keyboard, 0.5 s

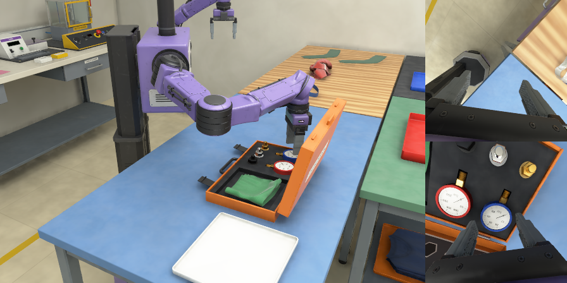R 269 571 1116, 0 100 -1, -8 1 100, 73. L 50 351 1835, 0 100 0, 100 0 3, 94. Base. Camera 643, 0 45 90, 100 0 0

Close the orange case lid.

R> a16 r119 w9 k10 q31 l7 x3
